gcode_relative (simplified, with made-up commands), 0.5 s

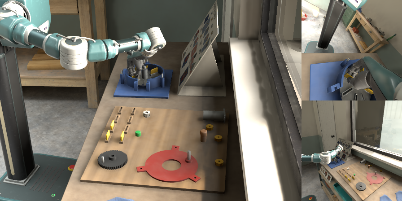R 519 12 46, -4 3 -100, -81 58 5, 0, tips 15 40 124, 24 55 125, 6 55 125, -10 43 56, -22 42 51. Base. Camera 1097 -1705 906, -25 84 -47, 96 27 -3

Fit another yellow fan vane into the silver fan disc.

G91 G1 X0.0 Y0.0 Z0.0 A0.0 B0.0 C0.0 S6.4
M100 (thumb) -1.7 -10.8 2.4
M100 (index) 0.8 7.4 1.4
M100 (middle) 0.2 7.7 2.1
